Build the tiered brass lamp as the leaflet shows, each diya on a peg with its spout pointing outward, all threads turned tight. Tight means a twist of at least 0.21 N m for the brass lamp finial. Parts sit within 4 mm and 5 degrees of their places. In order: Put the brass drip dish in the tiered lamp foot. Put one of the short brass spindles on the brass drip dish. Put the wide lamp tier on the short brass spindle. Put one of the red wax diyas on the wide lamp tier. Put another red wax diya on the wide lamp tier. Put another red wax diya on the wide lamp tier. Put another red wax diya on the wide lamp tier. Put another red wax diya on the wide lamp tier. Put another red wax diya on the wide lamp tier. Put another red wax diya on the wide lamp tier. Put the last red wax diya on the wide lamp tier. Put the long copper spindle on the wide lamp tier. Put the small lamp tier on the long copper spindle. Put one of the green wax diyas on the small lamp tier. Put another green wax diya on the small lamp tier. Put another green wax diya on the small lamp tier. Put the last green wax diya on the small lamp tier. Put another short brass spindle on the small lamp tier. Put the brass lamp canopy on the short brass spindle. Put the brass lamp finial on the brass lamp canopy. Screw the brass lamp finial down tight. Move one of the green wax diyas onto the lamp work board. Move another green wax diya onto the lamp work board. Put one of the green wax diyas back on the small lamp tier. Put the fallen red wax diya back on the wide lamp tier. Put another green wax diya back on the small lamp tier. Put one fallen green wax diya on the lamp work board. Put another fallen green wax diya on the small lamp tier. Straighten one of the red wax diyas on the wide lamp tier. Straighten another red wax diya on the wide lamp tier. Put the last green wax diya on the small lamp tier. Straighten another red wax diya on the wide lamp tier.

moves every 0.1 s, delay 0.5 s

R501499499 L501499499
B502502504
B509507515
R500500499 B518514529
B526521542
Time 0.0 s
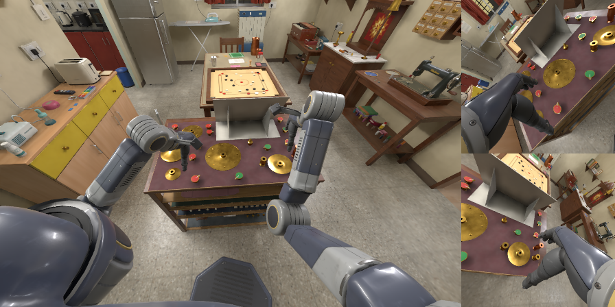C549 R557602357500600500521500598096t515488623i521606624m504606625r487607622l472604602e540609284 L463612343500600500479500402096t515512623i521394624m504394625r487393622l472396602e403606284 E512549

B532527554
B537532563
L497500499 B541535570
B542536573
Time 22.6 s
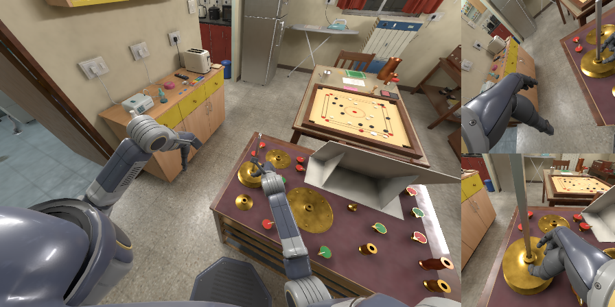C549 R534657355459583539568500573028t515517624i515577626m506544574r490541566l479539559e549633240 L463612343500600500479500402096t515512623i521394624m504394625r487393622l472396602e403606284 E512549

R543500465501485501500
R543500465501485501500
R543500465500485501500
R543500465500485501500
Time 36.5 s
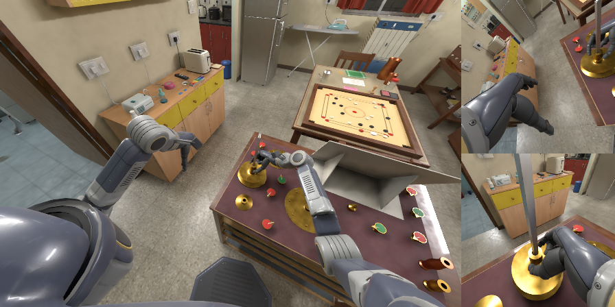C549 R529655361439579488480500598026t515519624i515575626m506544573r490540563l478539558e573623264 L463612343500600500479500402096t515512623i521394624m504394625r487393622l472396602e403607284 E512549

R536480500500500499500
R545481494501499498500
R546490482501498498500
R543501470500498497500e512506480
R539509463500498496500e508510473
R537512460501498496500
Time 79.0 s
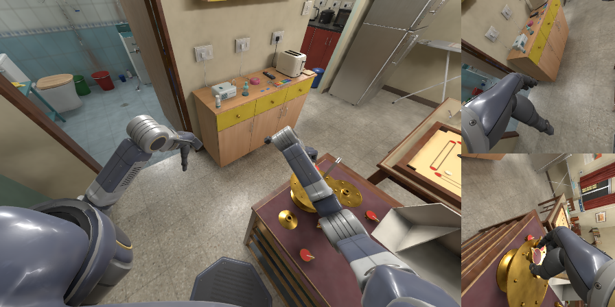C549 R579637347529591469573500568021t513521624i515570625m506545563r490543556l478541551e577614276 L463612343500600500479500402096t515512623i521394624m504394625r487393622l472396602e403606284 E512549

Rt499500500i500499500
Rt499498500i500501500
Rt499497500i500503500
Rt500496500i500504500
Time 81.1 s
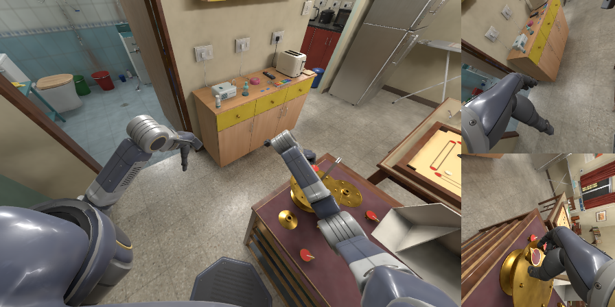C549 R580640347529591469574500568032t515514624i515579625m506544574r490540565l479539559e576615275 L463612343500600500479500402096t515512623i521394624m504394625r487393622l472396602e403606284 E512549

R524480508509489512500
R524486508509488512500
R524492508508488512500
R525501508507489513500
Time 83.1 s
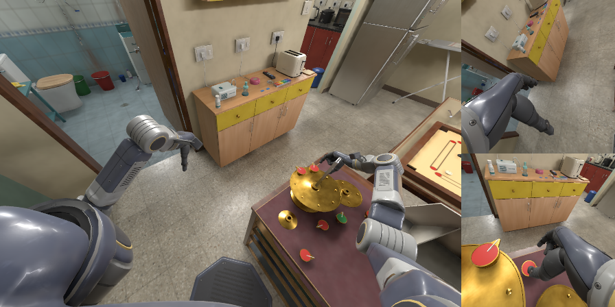C549 R615656358454589503507500600033t515514624i515580625m506544574r490540566l478539560e595609268 L463612343500600500479500402096t515512623i521394624m504394625r487393622l472396602e403606284 E512549

R499506499
R499511499
R499513499
R500511499
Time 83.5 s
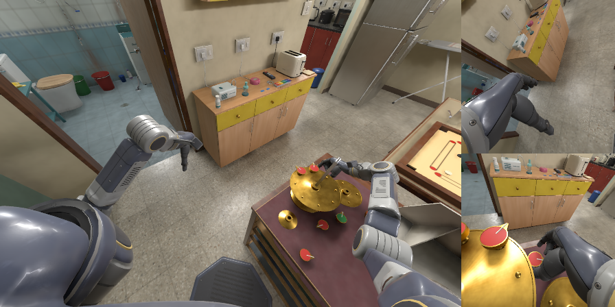C549 R614661355454589502505500600033t515514624i515580625m506544574r490540566l478539560e594612265 L463612343500600500479500402096t515512623i521394624m504394625r487393622l472396602e403606285 E512549

R500506499
hold
hold
Rt500504500i500496500
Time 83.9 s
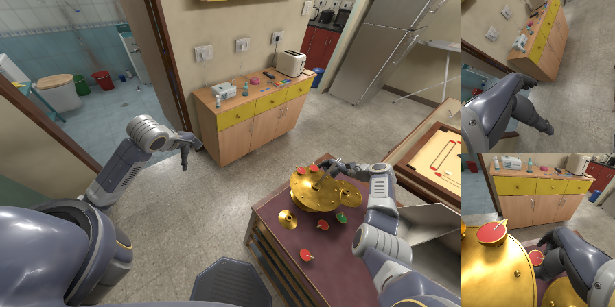C549 R613664355454589502505500600033t515514624i515580625m506544574r490540566l478539560e593612266 L463612343500600500479500402096t515512623i521394624m504394625r487393622l472396602e403606285 E512549

R499500499t500505500i500495500
Ri500495500
Rt500504500i500495500
R500499499t500504500i500495500
Ri500495500
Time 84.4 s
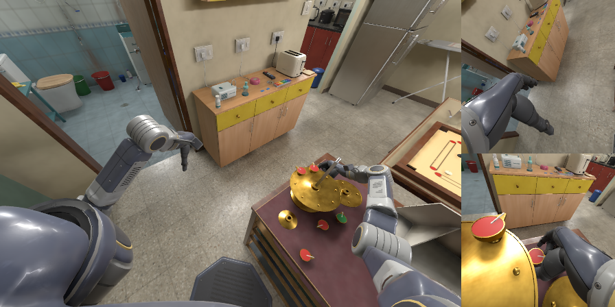C549 R613667355454589502505500600033t515514624i515580625m506544574r490540566l478539560e593612266 L463612343500600500479500402096t515512623i521394624m504394625r487393622l472396602e403606284 E512549

Rt500504500i500495500
Rt500502500i500497500
Rt501507499i501493499m500500499r500500499l501500499
Rt501511498i501489497m500500497r500500497l501500497
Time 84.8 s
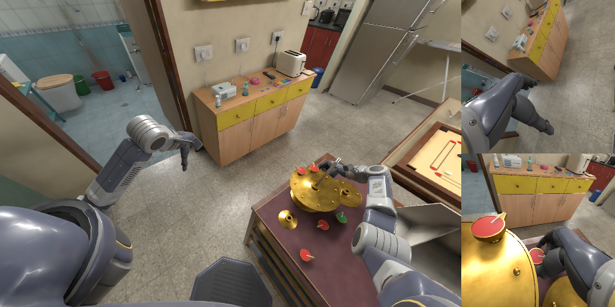C549 R613667355454589502505500600024t515519624i515573625m506544574r490540566l478539560e593612266 L463612343500600500479500402096t515512623i521394624m504394625r487393622l472396602e403606284 E512549

Rt501513497i501487497
Rt501514497i501486497m500500497r500500497
Rm500500497r500500497l501501497
Rm500500497
Rm500500497r500500497
R500498499m500500497r499500497l500500498
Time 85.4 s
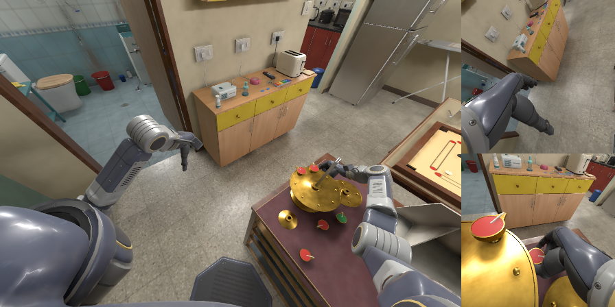C549 R613667355454589502505500600021t515521624i515571626m506544573r490540565l479539559e593612266 L463612343500600500479500402096t515512623i521394624m504394625r487393622l472396602e403606284 E512549

R500492499
R500484499m500500497r500501497l500500498
R501473501
R502463505e509492502
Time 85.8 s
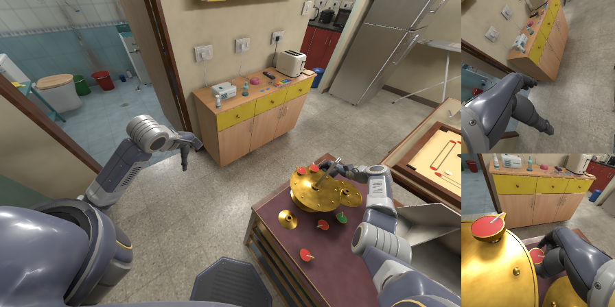C549 R613667355454589502505500600021t515521624i514571625m506544569r491540561l479540555e593612266 L463612343500600500479500402096t515512623i521394624m504394625r487393622l472396602e403606284 E512549

R505459510500496500500m500501498r499501499l500501499
R506460510500492500500
R500461497500488500500
R492463481500484500500r500502499l500501499
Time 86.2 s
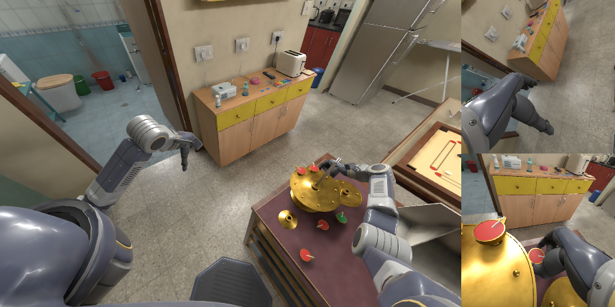C549 R614664355454589502505500600021t515521624i514571625m506544566r490540558l479540553e593612266 L463612343500600500479500402096t515512623i521394624m504394625r487393622l472396602e403606284 E512549

R489469472501482500500
R488476470500481500500
R488485471500482500500
R489492474500483500500
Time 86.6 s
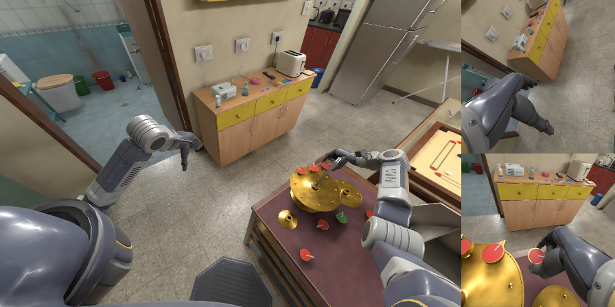C549 R616648359454589499499500600021t515521624i514571625m506545563r490542556l479541551e598605270 L463612343500600500479500402096t515512623i521394624m504394625r487393622l472396602e403606285 E512549

R492505482499488501500
R496513491500494501500
R498511496
hold
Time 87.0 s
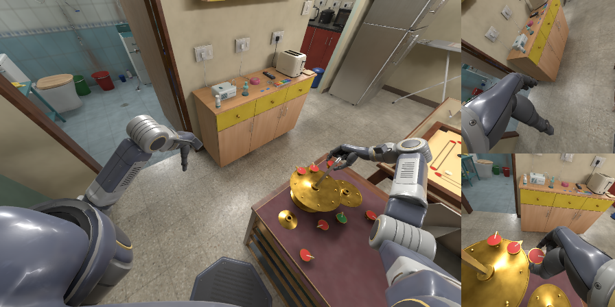C549 R612634349457589488474500597021t515521624i514571625m506545563r490543556l478542551e601603268 L463612343500600500479500402096t515512623i521394624m504394625r487393622l472396602e403606285 E512549

hold
hold
R499506499t500513498i503486497
R499512499499499500500
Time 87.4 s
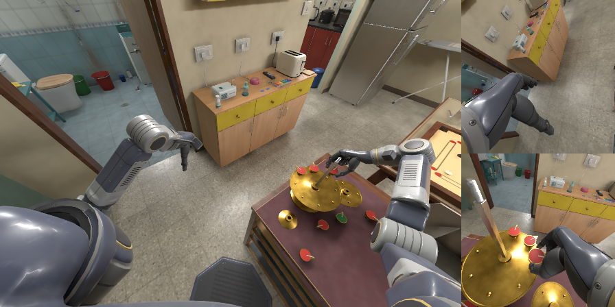C549 R609636341459589481457500590021t515522624i514571625m506545563r490543556l478542551e601605267 L463612343500600500479500402096t515512623i521394624m504394625r487393622l472396602e403606285 E512549

R499514498
R499510499t500510498i501490498
R499506499t501504499i500497499
Rt501499500i500501500
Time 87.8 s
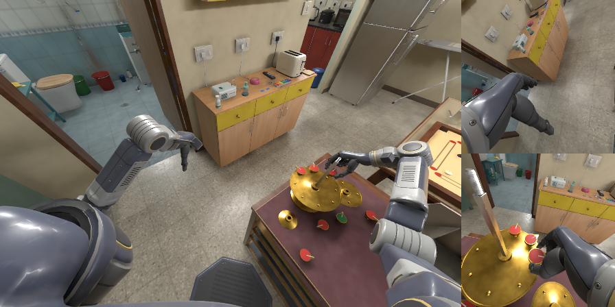C549 R609638341459589481457499590021t515521624i515571625m506545563r490543556l478542551e601605267 L463612343500600500479500402096t515512623i521394624m504394625r487393622l472396602e403606285 E512549

Rt501498500i500502500
Rt501497500i500503500
Rt500496500i500504500
Rt500494500i500507500m500499505r500498504l500499503
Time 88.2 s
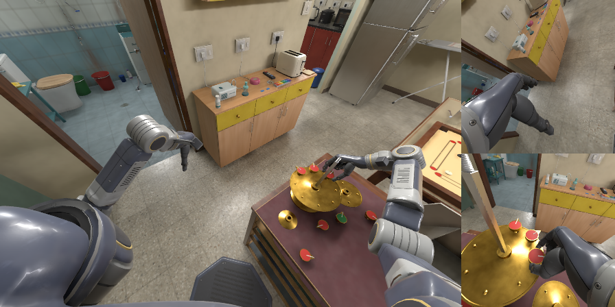C549 R608642341459589480456500590022t514521624i516570626m506545563r490543556l478542551e600605267 L463612343500600500479500402096t515512623i521394624m504394625r487393622l472396602e403606284 E512549

Rt500496500m500499506
Rm500500507r500498507l501498506
Ri500501500m500500506l501499503
Rm500500505r500500503l500500502
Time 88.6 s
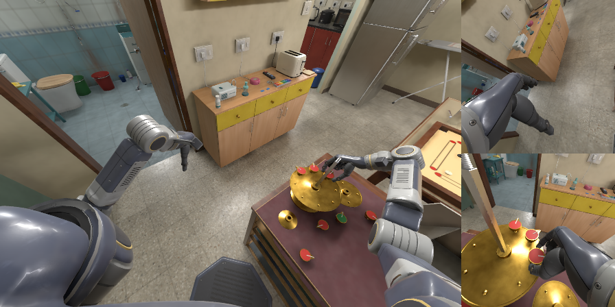C549 R609643341459589480456500590026t515519624i515573626m506545563r490543556l478542551e600605267 L463612343500600500479500402096t515512623i521394624m504394625r487393622l472396602e403606285 E512549

Rr500500502l500500502
Rm500500502r500500502
hold
Rr500500502l500500502
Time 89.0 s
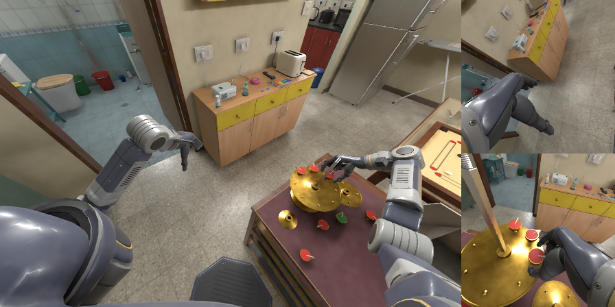C549 R609643341459589480456500590033t514514624i515580626m506544569r490541561l478540555e600606267 L463612343500600500479500402096t515512623i521394624m504394625r487393622l472396602e403606284 E512549

R499497499 L498500499
R497488499r500499501 L488500501
R493477500l501500501 L475500503500499500500
R482469503 L461500505
R470466506e495503502 L452501507501498500500e489502473
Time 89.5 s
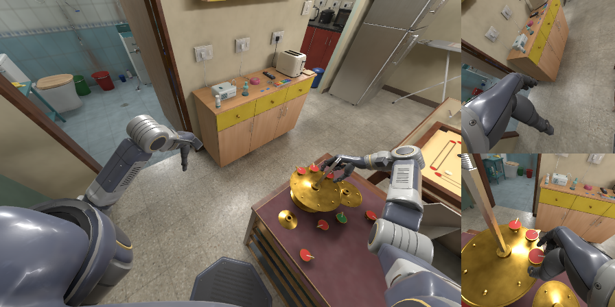C549 R609643341459589480456500590033t515514624i515580626m506544574r490541565l478539558e600606267 L463612343500600500479500402096t515512623i521394624m504394625r487393622l472396602e403606284 E512549

R461470509e492504503 L449501508e489500474
R457475510 L449501508500499500500e491498478
R456479510500500500500 L449501508500498500500e492497482
R456480510 L449501508
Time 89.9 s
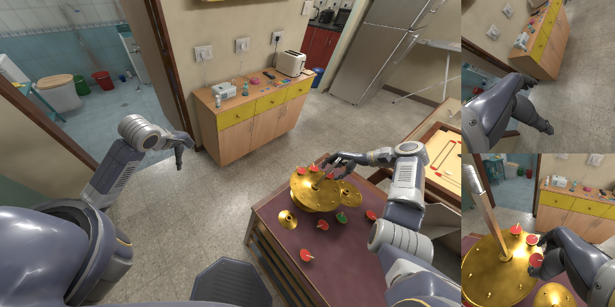C549 R606636341459589480456500590033t515514624i515580626m506544574r490540566l479539559e600606267 L456612344500600500479500402096t515512623i521394624m504394625r487393622l472396602e401607281 E512549

R455481507 L450500508500498500500
R454482501 L450500508
R456483491 L450501508500498500500
R459485480 L450501507e491490496
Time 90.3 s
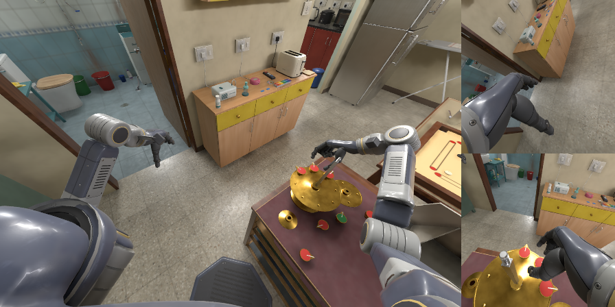C549 R590624346459589480456500590033t515514624i515580626m506544574r490540566l479539560e597608268 L434613348500600500481500402096t515512623i521394624m504394625r487393622l472396602e397608270 E512549

R466490468 L451500507501498501500e491488498
R474495459 L453499507501498501500e492488501
R483499455500500501500 L462500505e494490503
R490502454 L474500503
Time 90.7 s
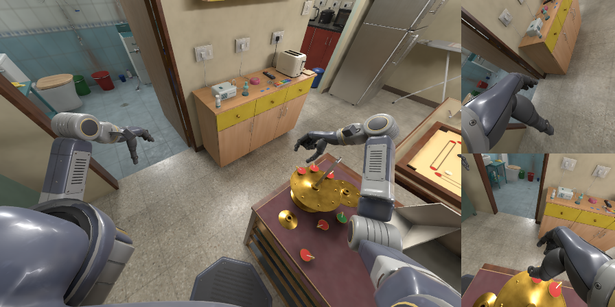C549 R568615347460589480456500590033t515514624i515580626m506544574r490540566l479539560e590611271 L409613353501600500484500401096t515512623i521394624m504394625r487393622l472396602e393605264 E512549

R496503461 L487499502
R499502472
R501501485 L501499499500499500500
hold
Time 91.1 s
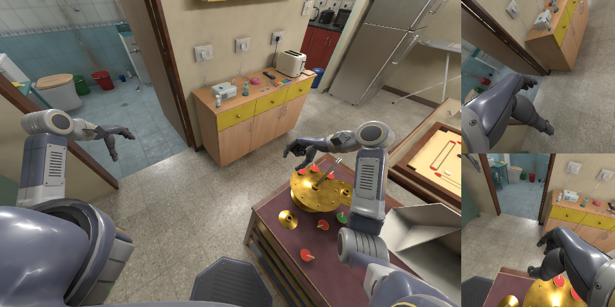C549 R556612334460589481457500590033t515514624i515580626m506544574r490540566l479539560e586617266 L391614356501600500486500401096t515512623i521394624m504394625r487393622l472396602e391601264 E512549

hold
R501500499
hold
hold
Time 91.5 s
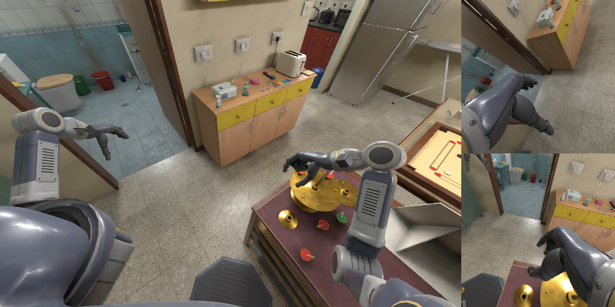C549 R554613320459589481457500590033t515514624i515580626m506544574r490540566l479539560e581624256 L386614357500600500486500401096t515512623i521394624m504394625r487393622l472396602e390599265 E512549

R501500498
R502501498 L502498498
hold
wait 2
B497497498
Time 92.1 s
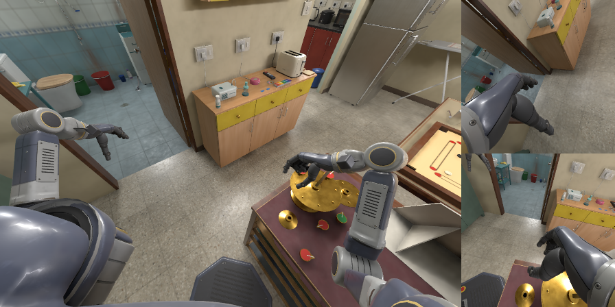C549 R554613319459589480457500590033t515514624i515580626m506544574r490540566l479539560e581625255 L386614357501600500487500401096t515512623i521394624m504394625r487393622l472396602e390599265 E512549

B490488492
L502498497 B480476485
B471466478
B465460474
B463459473
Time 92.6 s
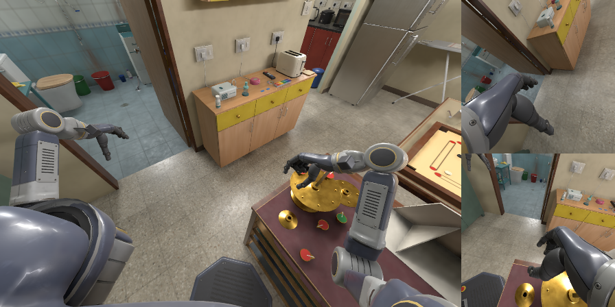C549 R554614319459589480457500590033t515514624i515580626m506544574r490540566l479539560e581625255 L386614357501600500487500401096t515512623i521394624m504394625r487393622l472396602e390599264 E512549

B466462476
L496503502500500500500 B473469480
B483480486
B493491494
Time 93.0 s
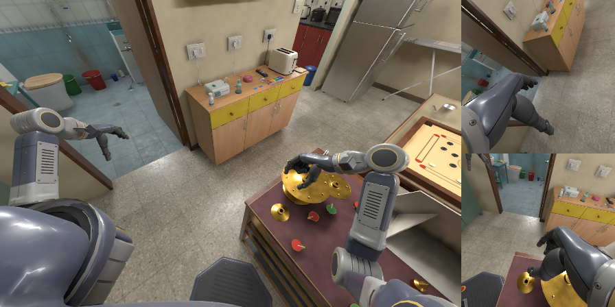C550 R555614318459589480456501590033t515514624i515580626m506544574r490540566l479539560e582625252 L387614355501600500487500401096t515512623i521394624m504394625r487393622l472396602e391599262 E512549

B495492495
B488483490
B479469482
B472459477
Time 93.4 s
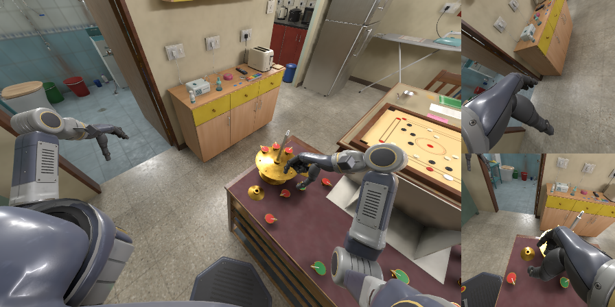C549 R554614320459589481457499590033t515514624i515580626m506544574r490540566l479539560e579625257 L385613357500600501487501401096t515512623i521394624m504394625r487393622l472396602e388600266 E512549

B469453474
B469454474
L498502502 B474460478
B480471483
